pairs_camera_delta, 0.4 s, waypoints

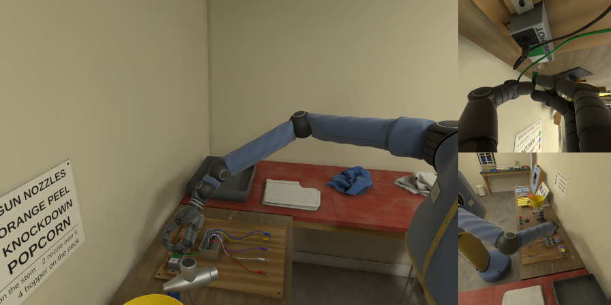R -218 361 1149, -45 81 -38, 82 21 -54, 0, tips 0 -13 158, 15 11 160, -15 4 160. Base. Camera 842, 1 -93 -36

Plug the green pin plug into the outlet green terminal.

position x=-3 y=+11 z=+10 rotation rx=+0.3 ry=+0.3 rz=+0.3 thumb thumb_x=+0 thumb_y=+4 thumb_z=-2 index index_x=+0 index_y=-4 index_z=-2 middle middle_x=+0 middle_y=-3 middle_z=-2 | base forward=+0 left=+0 turn_left=+0.0
